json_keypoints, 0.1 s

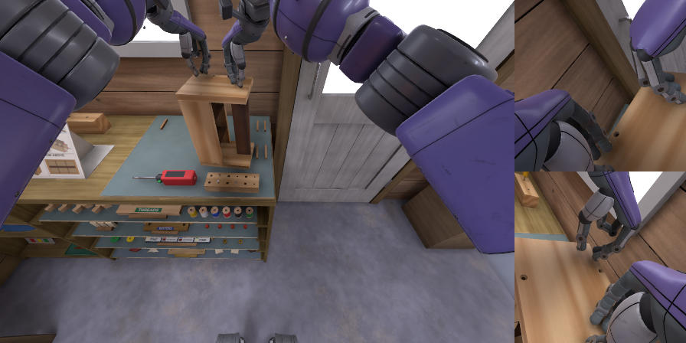R 665 61 307, 0 0 -100, 82 58 0, 13, tips 15 33 125, 21 61 126, 4 61 125, -13 62 122. L 726 179 312, 0 0 -100, -82 58 0, 14, tips 15 -32 124, 24 -61 125, 6 -61 125, -10 -40 66. Base. Head 1 49. Camera 160 1 500, 66 1 -75, 1 -100 0
{"right": {"points": [665.1, 61.3, 426.5, 651.6, 51.7, 306.5, 678.9, 70.9, 306.6], "thumb": [15.5, 33.1, 124.7], "index": [21.4, 61.4, 125.6], "middle": [3.8, 61.4, 125.5], "ring": [-12.7, 62.2, 121.8]}, "left": {"points": [725.6, 179.3, 432.4, 711.8, 189.0, 312.4, 739.3, 169.6, 312.4], "thumb": [15.5, -32.4, 124.0], "index": [23.7, -61.1, 125.3], "middle": [6.1, -61.1, 125.1], "ring": [-9.8, -40.4, 66.2]}, "base": [0.0, 0.0, 0.000], "head": [0.010, 0.855]}

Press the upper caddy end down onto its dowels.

{"right": {"points": [665.3, 61.5, 428.3, 651.6, 51.7, 308.3, 679.9, 71.5, 308.4], "thumb": [14.8, 31.6, 124.5], "index": [21.5, 61.4, 125.6], "middle": [4.3, 61.1, 125.1], "ring": [-12.7, 63.0, 121.8]}, "left": {"points": [726.1, 179.6, 432.3, 712.2, 189.2, 312.3, 739.6, 169.8, 312.3], "thumb": [15.4, -32.6, 124.0], "index": [23.7, -61.2, 125.4], "middle": [6.1, -61.0, 125.2], "ring": [-10.4, -40.4, 66.2]}, "base": [0.0, 0.1, 0.000]}
